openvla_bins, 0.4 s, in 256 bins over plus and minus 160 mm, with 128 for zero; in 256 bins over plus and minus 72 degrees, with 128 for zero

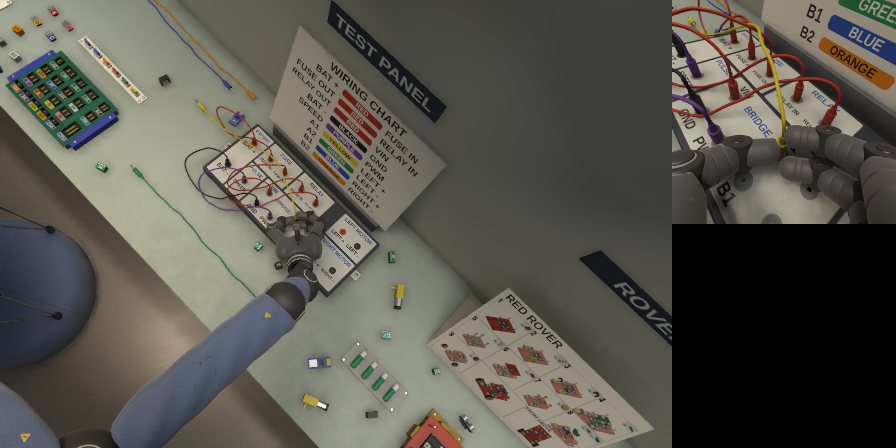R -103 -15 1279, -11 -57 81, 99 -3 11, 1, tips 0 -15 159, 15 9 160, -15 7 158. Base. Camera 1277, 15 -29 -94

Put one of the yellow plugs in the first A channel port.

127 129 128 128 128 128 0 128 129 128 128 128 128 128 127 128 128 128 128
